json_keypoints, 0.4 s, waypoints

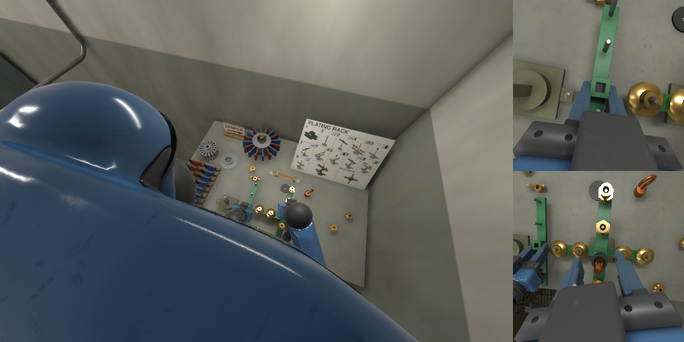R 325 46 1039, 30 17 -94, 49 -87 0, 50. L 273 222 886, 53 14 -84, 26 -96 1, 26. Base. Camera 84 37 1751, 39 27 -88, 56 -83 0
{"right": {"points": [288.6, 26.3, 1151.7, 307.7, 77.0, 1039.0, 342.2, 15.5, 1039.2]}, "left": {"points": [209.5, 205.7, 987.2, 278.7, 199.9, 886.6, 266.6, 244.2, 886.3]}, "base": [0.0, 0.0, 0.000]}

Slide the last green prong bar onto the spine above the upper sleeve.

{"right": {"points": [308.2, 17.3, 1227.6, 335.3, 64.5, 1114.9, 359.7, -1.6, 1115.2]}, "left": {"points": [217.7, 200.1, 1079.0, 286.1, 198.9, 978.8, 277.6, 232.5, 978.6]}, "base": [0.0, 0.1, 0.000]}
